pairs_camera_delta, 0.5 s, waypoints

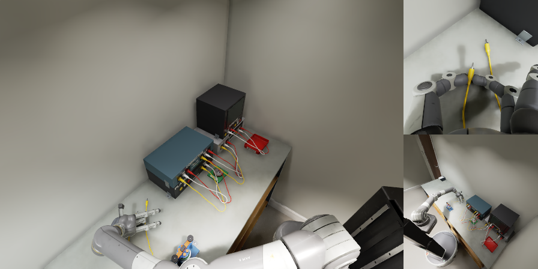R -342 426 1040, 8 9 99, 99 -7 -8, 7, tips 0 -18 158, 30 125 157, 0 13 160, -30 125 156. Base. Camera 1017, -1 -75 -67

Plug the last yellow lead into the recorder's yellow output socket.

position x=+0 y=+1 z=+1 rotation rx=+0.2 ry=-0.1 rz=+0.8 grip=-7 thumb thumb_x=+0 thumb_y=+17 thumb_z=-11 index index_x=+0 index_y=-6 index_z=+5 middle middle_x=+0 middle_y=-28 middle_z=-19 ring ring_x=+0 ring_y=-7 ring_z=+6 | base forward=+0 left=+0 turn_left=+0.0
